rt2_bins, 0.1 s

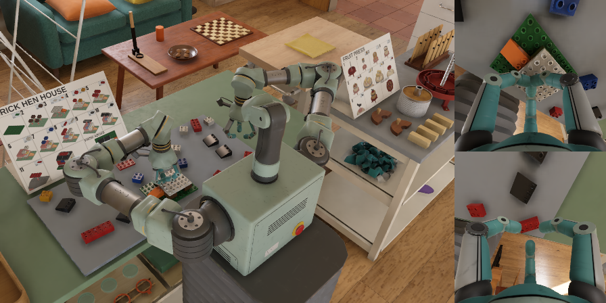R 402 -312 952, 0 0 -100, -22 -98 0, 32, tips 0 -24 133, 21 12 133, -21 12 132. L 428 15 904, -2 -2 -100, 96 -27 -2, 0, tips 0 6 132, 4 -3 132, -6 -2 132. Base. Camera -456 632 1965, 53 -54 -65, -68 -73 6

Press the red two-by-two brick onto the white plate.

0 125 137 129 128 128 128 196 128 128 128 128 128 128 128 128 128 131 135 136 128 128 138 217 128 136 130 137 123 132 119 123 132 128 128 128
